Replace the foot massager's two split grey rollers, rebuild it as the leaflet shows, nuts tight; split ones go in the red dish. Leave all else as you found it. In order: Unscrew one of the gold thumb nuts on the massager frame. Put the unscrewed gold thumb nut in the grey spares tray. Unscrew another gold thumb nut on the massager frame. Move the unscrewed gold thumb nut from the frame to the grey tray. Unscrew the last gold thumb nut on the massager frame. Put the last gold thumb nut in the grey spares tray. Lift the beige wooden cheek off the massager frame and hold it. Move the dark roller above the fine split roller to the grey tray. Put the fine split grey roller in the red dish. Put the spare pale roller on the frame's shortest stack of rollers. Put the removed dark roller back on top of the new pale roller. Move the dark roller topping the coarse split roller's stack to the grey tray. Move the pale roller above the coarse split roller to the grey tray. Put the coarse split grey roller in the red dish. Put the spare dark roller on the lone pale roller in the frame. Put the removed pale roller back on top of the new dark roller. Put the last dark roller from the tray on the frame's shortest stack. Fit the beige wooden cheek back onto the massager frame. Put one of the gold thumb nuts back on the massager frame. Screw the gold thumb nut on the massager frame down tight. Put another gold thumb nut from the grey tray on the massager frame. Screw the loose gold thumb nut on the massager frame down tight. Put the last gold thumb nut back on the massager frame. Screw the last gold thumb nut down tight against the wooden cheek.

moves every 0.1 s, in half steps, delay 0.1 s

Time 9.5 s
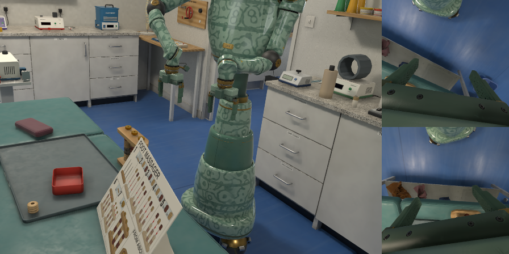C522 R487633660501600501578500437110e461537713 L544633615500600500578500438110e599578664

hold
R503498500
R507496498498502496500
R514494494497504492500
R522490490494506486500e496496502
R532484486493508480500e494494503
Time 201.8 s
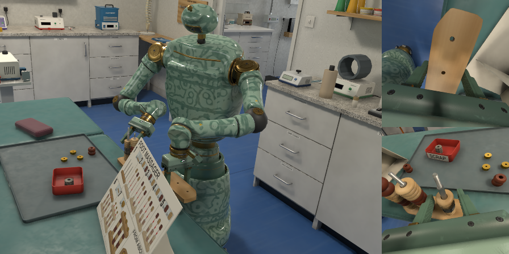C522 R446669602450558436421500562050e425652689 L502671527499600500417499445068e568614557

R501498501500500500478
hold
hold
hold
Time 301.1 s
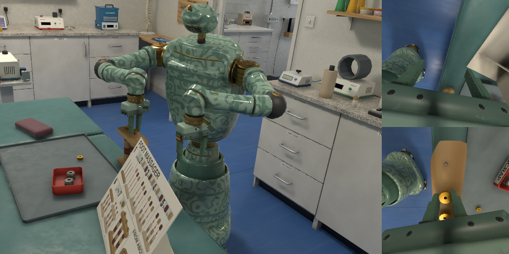C522 R456649591500600500432500426024e412601649 L512645537500600499418500443087e582597555

hold
R501502501
R501504501
R500504500
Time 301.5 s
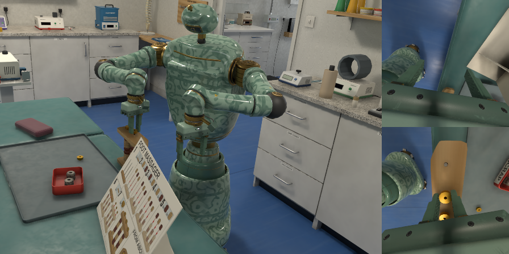C522 R456649592500600500432500426024e412601649 L512645537500600499418500443087e582597555

R500504500
R501504501
R501506501501500499500
hold
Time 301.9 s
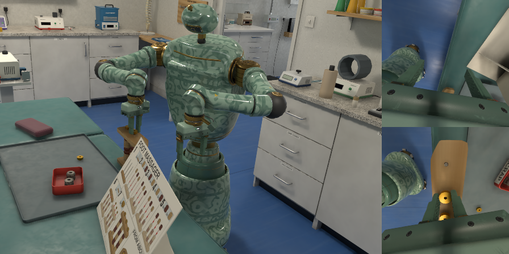C522 R456650592500600500432500426024e412601649 L512645537500600499418500443087e582597555

hold
R500506503
R500506503501500501500
R500504503
hold
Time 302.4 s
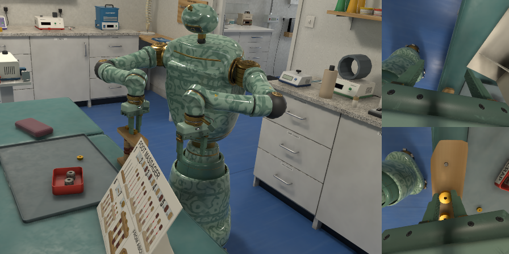C522 R456650592500600501432501426024e412601649 L512645537500600499418500443087e582597555

R500498500500500500500
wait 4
R500500500
R500500500497508500500
R500500500497544500500
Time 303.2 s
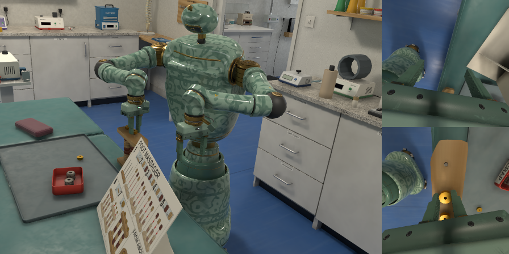C522 R456650592500600500431500428024e412601649 L512645537500600499418500443087e582597555

R500500500499584501500
R500500500499604501500
R500500500499608501500
R501500501499608501500
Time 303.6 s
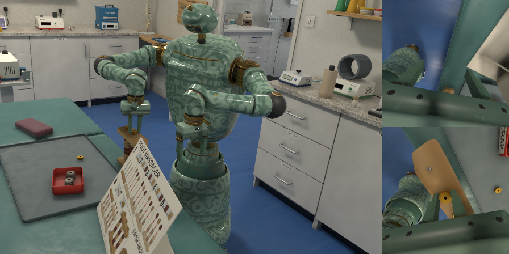C522 R456650592500600500400500490024e411595649 L512645537500600499418500443087e582597555

R501500501499606501500
R501500501497606500500
R500500500497608500500
R501500501500608500500
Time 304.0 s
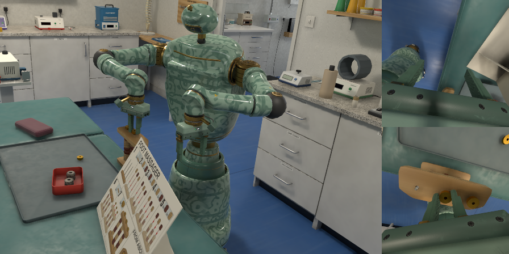C522 R456650592500600500424500565024e411588649 L512645537501600499418500443087e582597555

R503500500500606500500
R503500500500606500500
R503500500500606500500
R503500500497606500500
